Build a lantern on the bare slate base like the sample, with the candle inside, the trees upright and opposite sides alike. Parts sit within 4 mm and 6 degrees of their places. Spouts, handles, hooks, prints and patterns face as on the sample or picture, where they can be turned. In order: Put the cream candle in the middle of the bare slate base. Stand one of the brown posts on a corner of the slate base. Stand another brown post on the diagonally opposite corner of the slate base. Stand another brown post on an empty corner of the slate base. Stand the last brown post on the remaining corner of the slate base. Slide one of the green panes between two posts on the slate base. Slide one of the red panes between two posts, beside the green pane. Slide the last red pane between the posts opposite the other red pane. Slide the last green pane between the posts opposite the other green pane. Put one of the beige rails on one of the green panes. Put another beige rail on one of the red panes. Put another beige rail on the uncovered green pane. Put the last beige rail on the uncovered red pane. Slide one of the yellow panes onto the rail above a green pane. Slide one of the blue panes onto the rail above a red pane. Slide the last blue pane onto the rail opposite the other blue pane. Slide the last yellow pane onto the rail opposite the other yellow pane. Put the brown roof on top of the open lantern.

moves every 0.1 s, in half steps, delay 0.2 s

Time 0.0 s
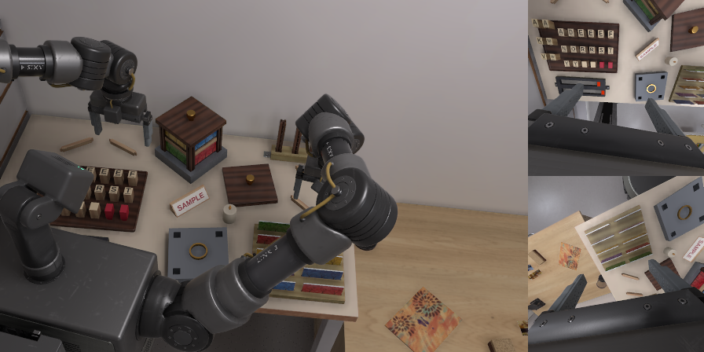C549 R556747446500600500403500522110e552669383 L439737477500600500597500478110e383653435

hold
B500500498
B500500493
B500500485
B500500478
R503500497 B500500471
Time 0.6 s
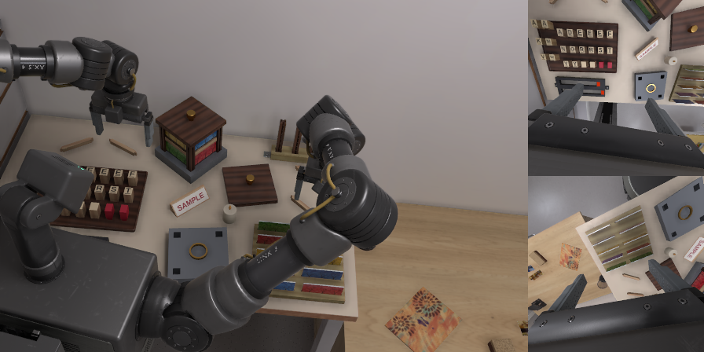C549 R557747444500600500403500524110e552669380 L441737477500600500597500476110e384653435

B500500464
L502500498 B500500457
B500500452
B500500446
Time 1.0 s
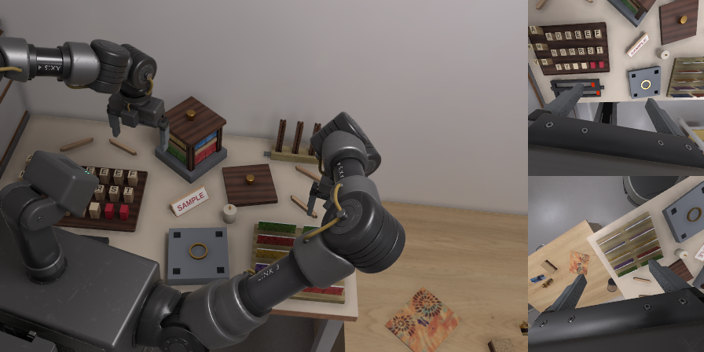C549 R565747429500600500406500534110e553669366 L453737474500600500594500466110e392653439

R500500498 B500500440
B500500435
B500500430
B500500427
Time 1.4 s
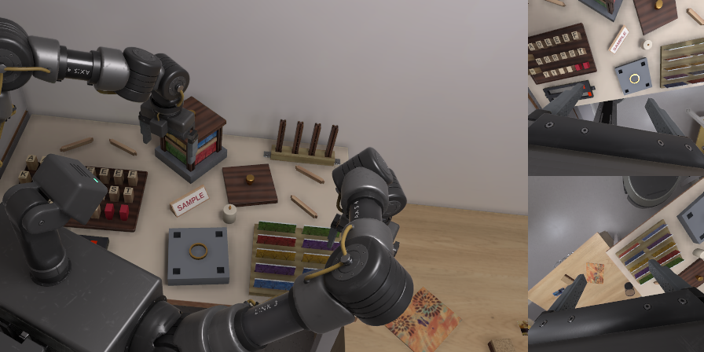C549 R574747402500600500414500550110e551669343 L472737467500600500587500450110e405653443

R498498498 B500500423
B500500420
B500500418
L500498498 B500500416
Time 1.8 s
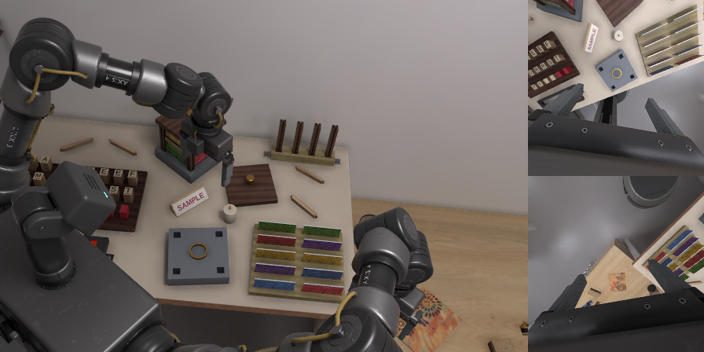C549 R579747366500600500427500568110e543669314 L494737453500600500573500432110e423653444

B500500416
B500500415
B500500414
R498500500 B500500416
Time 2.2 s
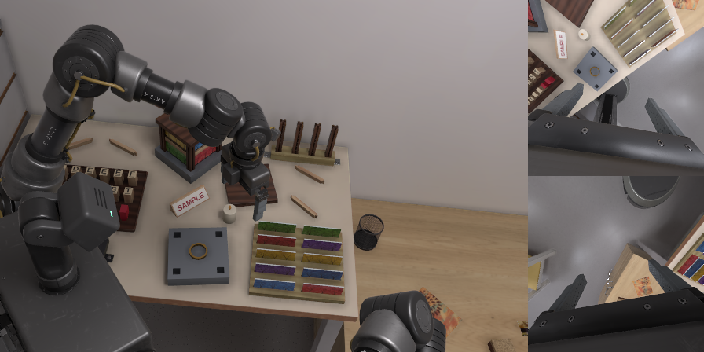C549 R574747326500600500447500585110e526669285 L514737431500600500553500415110e443653440

B500500416
B500500419
L498500502 B500500421
B500500425
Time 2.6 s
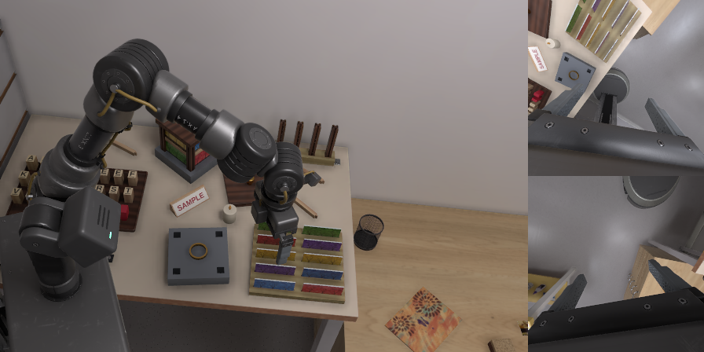C549 R560747290500600500469500595110e503669261 L527737406500600500531500405110e461653432

B500500428
B500500433
L500500502 B500500438
R502498502 B500500444
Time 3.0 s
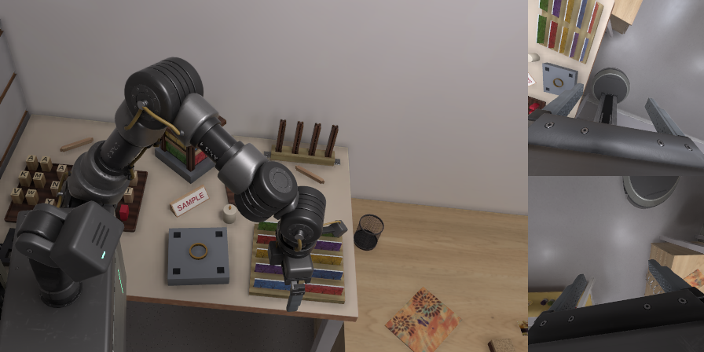C549 R540747261500600500490500600110e479669245 L533737382500600500510500400110e475653422

B500500450
B500500454
R500500502 B500500461
R500500502 L500500502 B500500469
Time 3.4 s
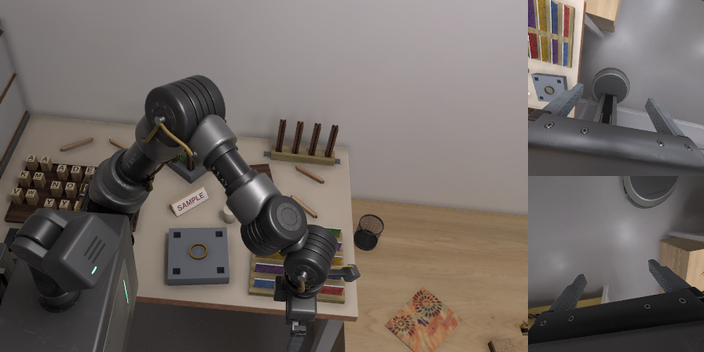C549 R523747244500600500506500600110e460669238 L535737364500600500494500400110e483653413

R502500502 B500500476
B500500482
R503500503 L501500504 B500500489
B502500496
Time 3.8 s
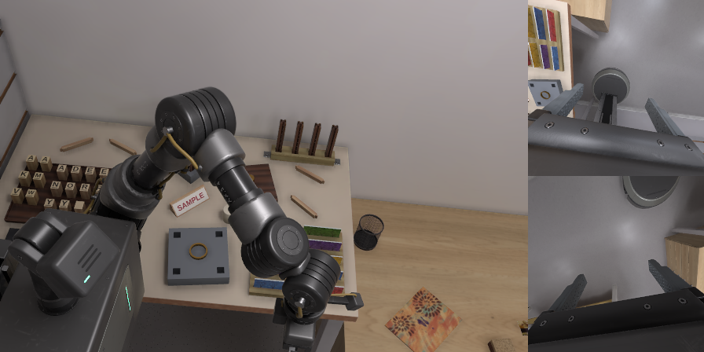C549 R513747236500600500514500599110e450669235 L534737355500600500486500401110e487653408

B512500500
B527500501
R508502500 B542500500
B550500500
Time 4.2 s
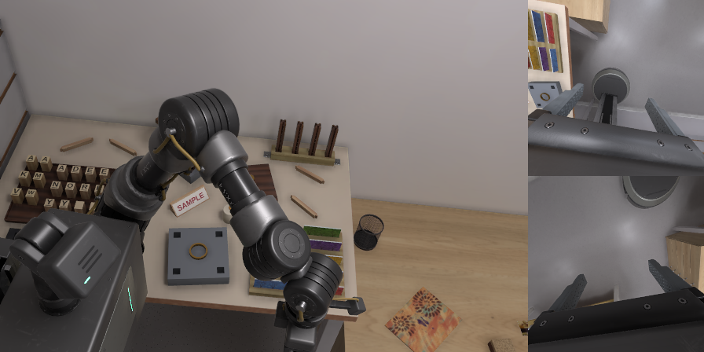C549 R516747235501600500515500599110e454669234 L538736354501600500485500401110e492653407

B551500500
B545500500
B531500499
B515500500
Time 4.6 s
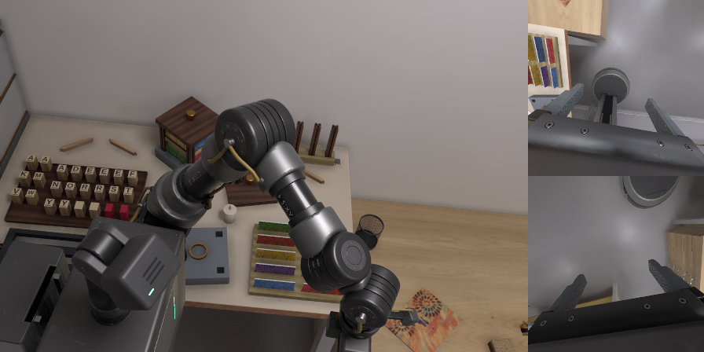C549 R540748232499600500515500599110e475669231 L562738351499600500485500401110e513653404

B503500503
B499500509
B499500516
B500500523
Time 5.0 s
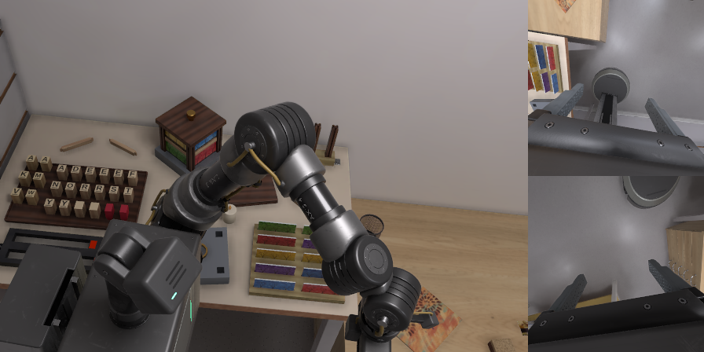C549 R543747232500600500514500599110e480669231 L563737351500600500486500401110e516653404

R510502502 B500500530
L503500503 B500500537
L497498503 B500500543
B500500548
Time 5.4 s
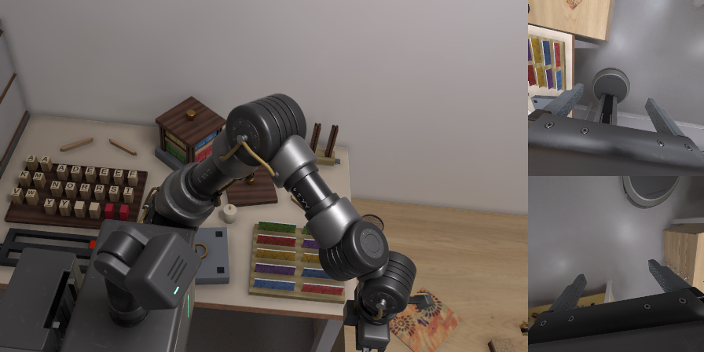C549 R555748241500600500505500600110e491669234 L565737361500600500495500400110e512653409

B500500554
R502500502 B500500559
L503500503 B500500564
R502500502 B500500569
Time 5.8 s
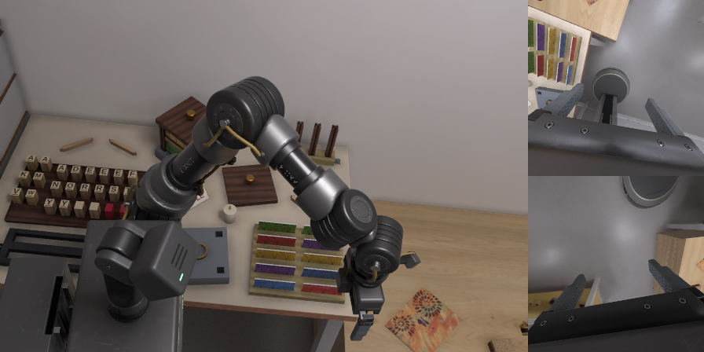C549 R571747259500600500490500599110e510669242 L562737379500600500511500401110e504653419

B500500574
B500500576
L498500502 B500500579
B500500580
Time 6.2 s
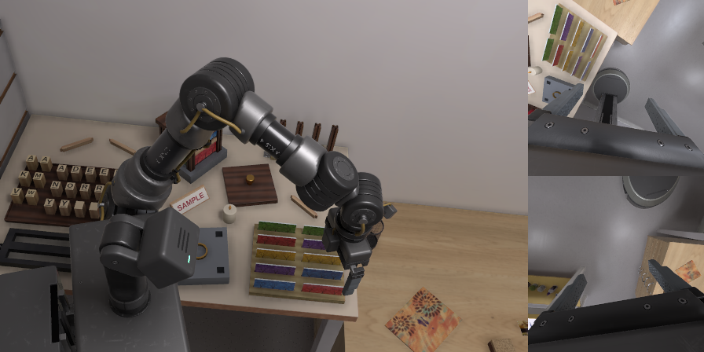C549 R591747288500600500468500595110e534669258 L556737404500600500532500405110e490653429

B500500584
B500500585
B500500586
B500500586
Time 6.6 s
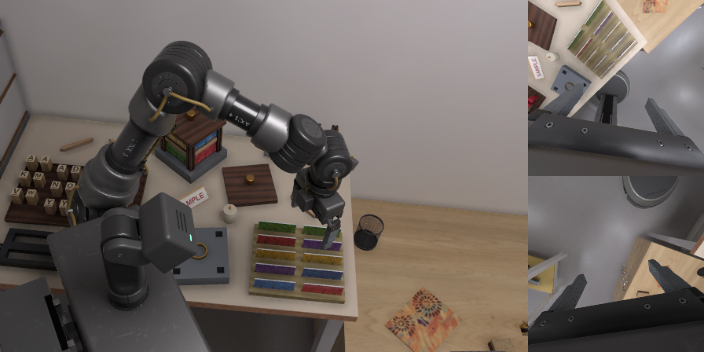C549 R604747324500600500446500584110e557669282 L542737428500600500554500416110e472653437

R498500502 B500500586
B500500584
B500500583
B500500580
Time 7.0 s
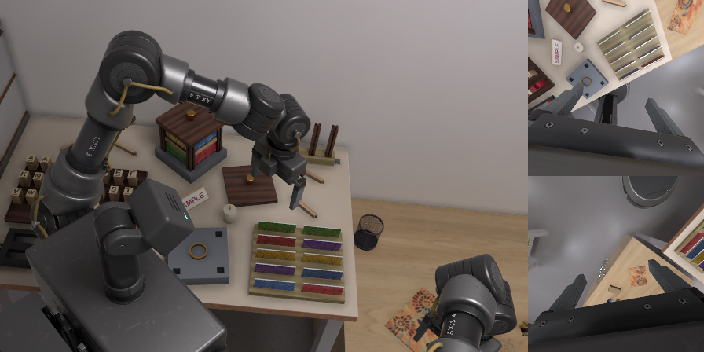C549 R608747365500600500426500568110e573669312 L522737449500600500574500432110e451653440

B500500578
B500500574
R500498498 B500500572
B500500567
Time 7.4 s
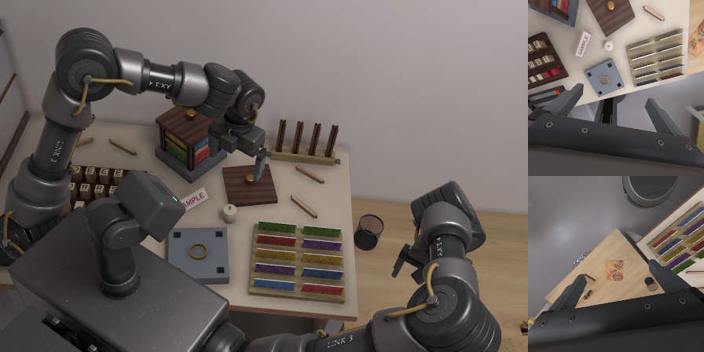C549 R603747402500600500413500549110e581669342 L499737464500600500587500451110e433653438

B500500561
R500500498 B500500556
B500500552
R500500498 B500500545
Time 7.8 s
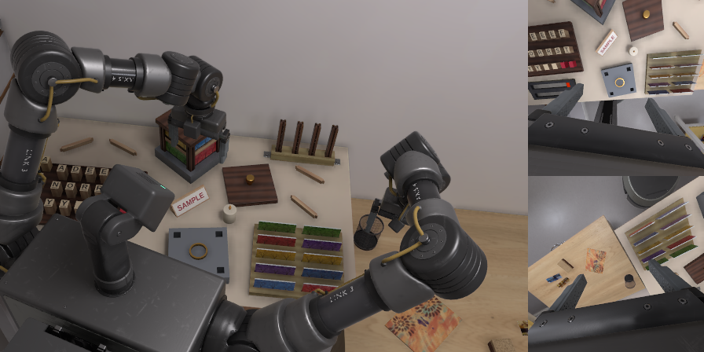C549 R592747430500600500405500531110e582669367 L479737471500600500595500469110e419653433

L502500500 B500500539
B500500533
R500500498 B500500527
L500500498 B500500520
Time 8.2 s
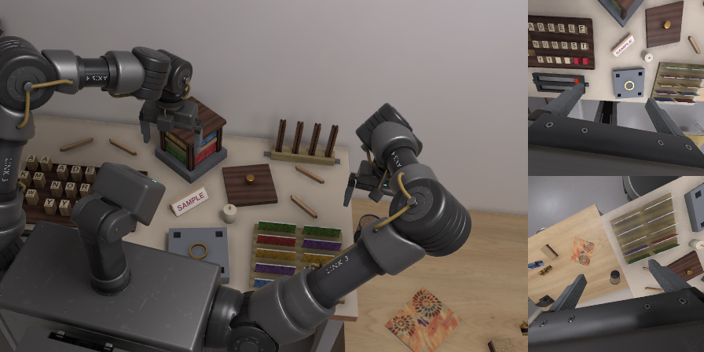C549 R583747446500600500402500520110e580669383 L465737474500600500598500480110e410653429

R500500498 B500500512
R503500497 L502498498 B500500505
R503500497
L502500498
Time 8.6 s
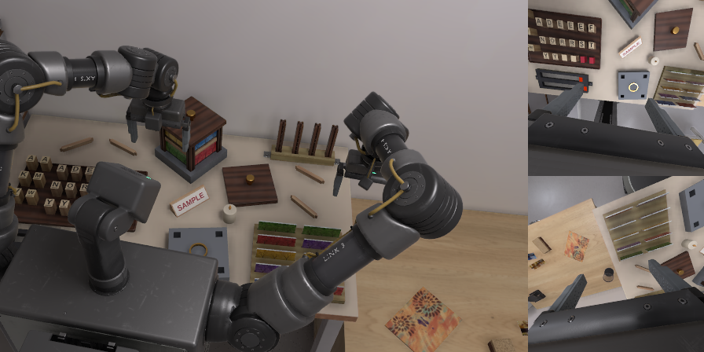C549 R579747451500600500401500516110e580669388 L460737474500600500599500485110e407653427

hold
hold
hold
hold
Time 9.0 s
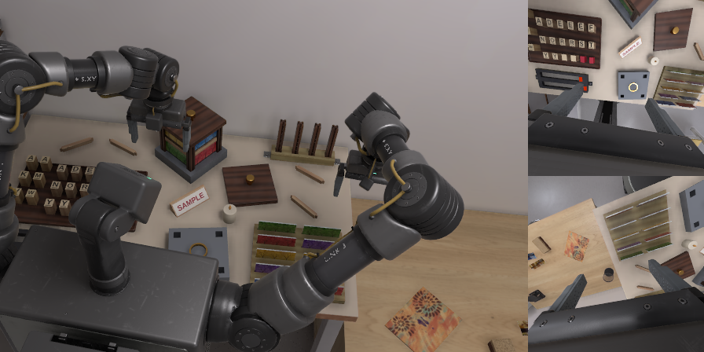C549 R580747451500600500401500516110e580669388 L461737474500600500599500485110e408653427

R502500498
R505498495502502500500
R506496491503504503500
R509494488503506505500
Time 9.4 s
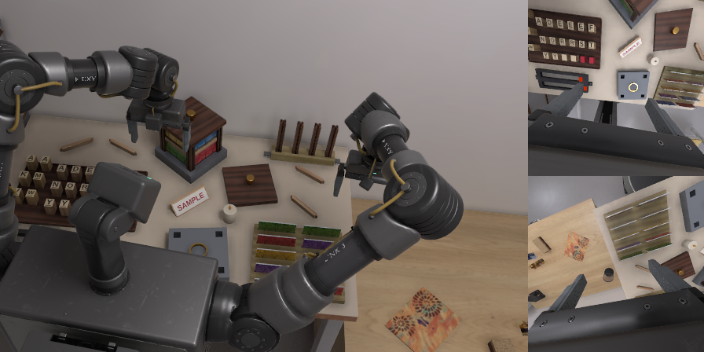C549 R580747451500600500401500516110e580669387 L461737474500600500599500484110e408653427

R512492482505506505500
R517492479505508505500e512504464
R518492475506510508500e514506458
R518492473508510508500e519512453
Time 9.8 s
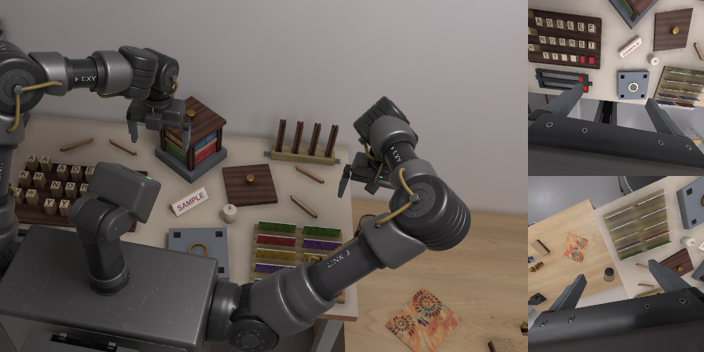C549 R583746448496600504402496520110e583671381 L461737474500600500599500484110e408653428

R519494471510510510500e524518448
R519496470509512512500e525522446
R517500469509512514500e525528444
R515502469511512517500e528536441
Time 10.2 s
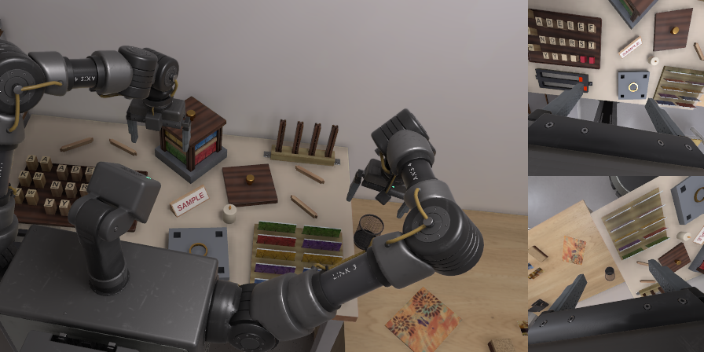C549 R587745442489599511405487527110e588674371 L461737474500600500599500484110e408653428

R511506468512512517500e530542439
R507508469512510519500e530548439
R502512474512508521500e531554446
R497516479513506524500e532562450
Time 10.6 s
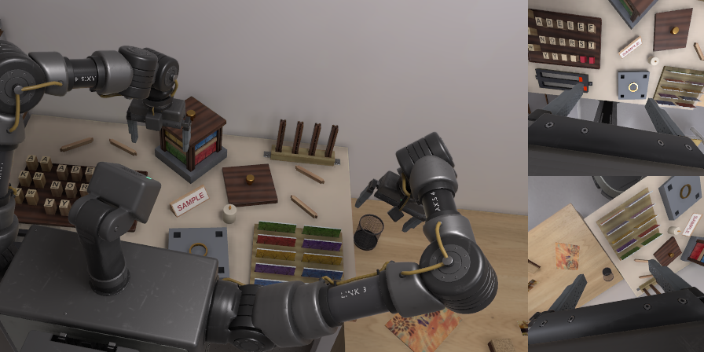C549 R589746435478595520410472533110e594683358 L461737474500600500599500484110e408653428

R491520484513506525500e533570454
R484522488512502527500e532576460
R476522497514500528500e531582470
R469520503514496528500e531586480
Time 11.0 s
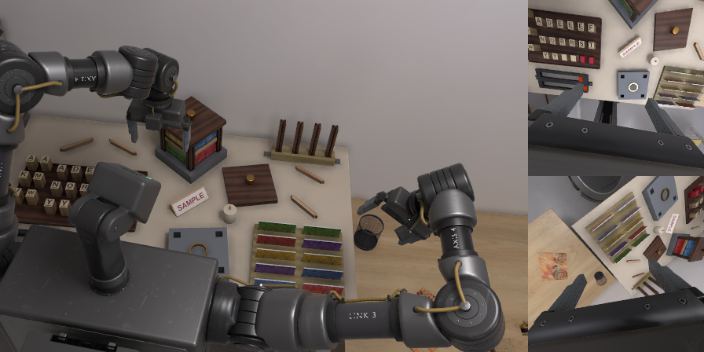C549 R588750432462588530418453533110e601697348 L461737474500600500599500484110e408653428

R458518511514492528500
R451516517512488527500
R441510524512486527500e524584520
R434504528513482525500e523584534
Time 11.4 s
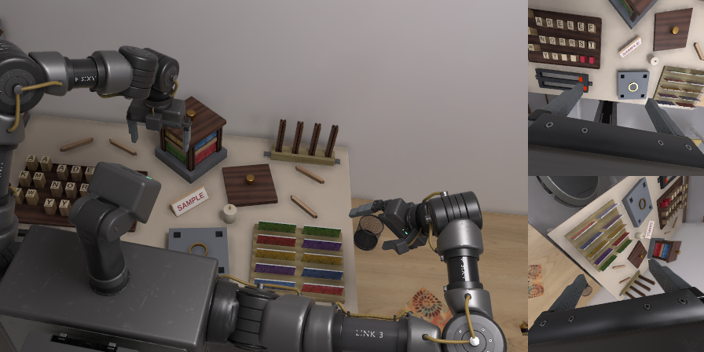C549 R580753434444575536428435523110e607714346 L461737474500600500599500484110e408653428

R427498533513478524500e522580548
R423492534512476521500e517568561
R414484534512472517500e513560571
R411476531511470513500e509546578
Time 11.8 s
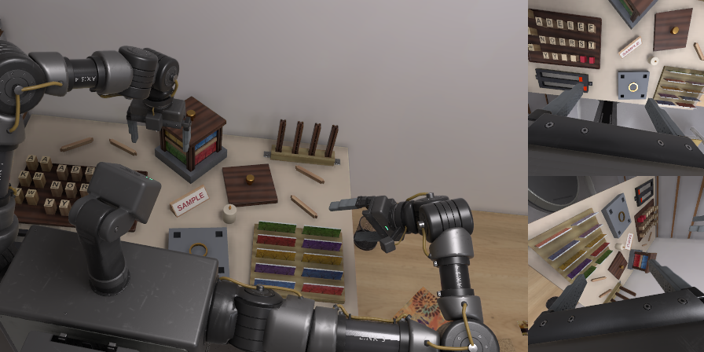C549 R565753440427561532438422507110e611731356 L461737474500600500599500485110e408653427

R407470528512468511500e503532585
R404462523511466507500e499516594
R404462517510464502500e494502599
R405458511509464498500e488482598
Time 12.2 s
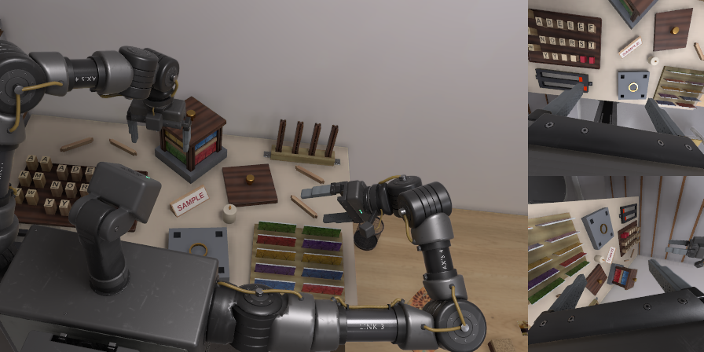C549 R546748445417553519445418488110e612738374 L461737474500600500599500485110e408653427

R407458503510464494500e483470594
R411458496511466488500e480456588
R414462489510468484500e473446584
R419464486508470481500e466432576
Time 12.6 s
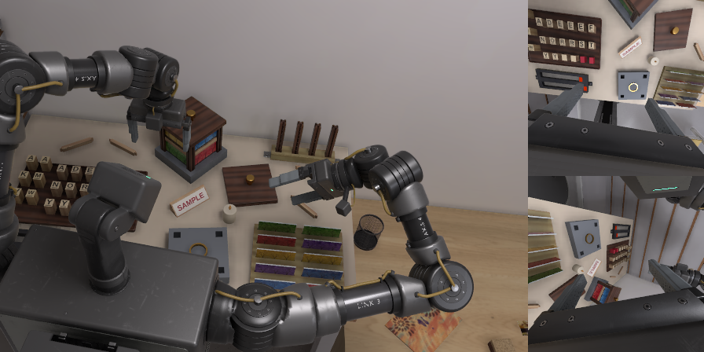C549 R527740446417556501447422468110e608732393 L461737474500600500599500485110e408653427

R426468481507472477500e464422566
R433472479508474475500e456412558
R442476474508476473500e455410545
R449480474509480471500e451410536
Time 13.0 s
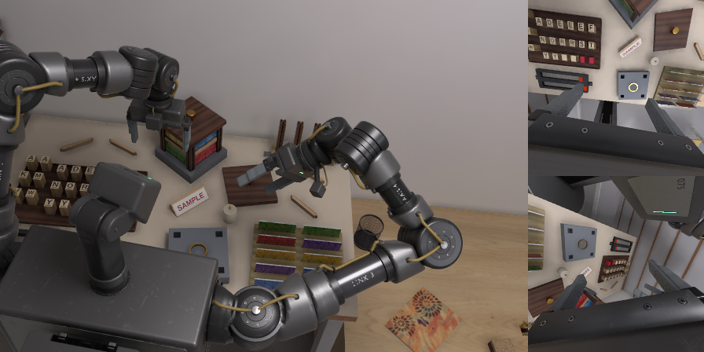C549 R512733443428569488443433453110e600716408 L461737474500600500599500485110e408653427

R457484474509484469500e449410527
R463488475509486469500e445408516
R470490477509488469500e445408506
R476492478507490469500e443410497
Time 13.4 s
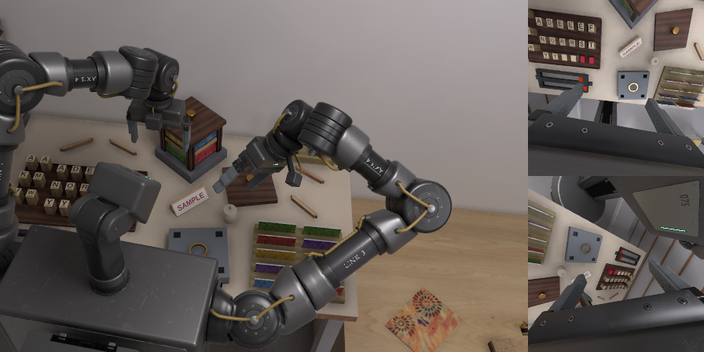C549 R502730437447583485437449441110e590698414 L461737474500600500599500485110e408653427

R482492480507494469500e443416491
R486494480509496469500e444422483
R491496484509498471500e447430480
R495496485508500473500e450434476
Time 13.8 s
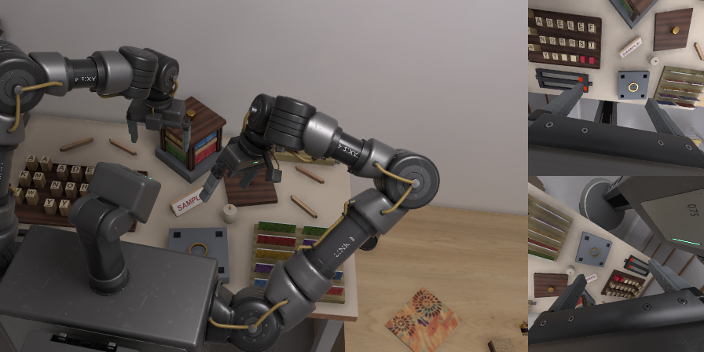C549 R498728433467594488431468435110e578680412 L461737474500600500599500484110e408654427

R499496487507502477500e454444475
R501494488507502477500e455448473
R502496490507502479500e459456474
R502496492506502481500e463462475
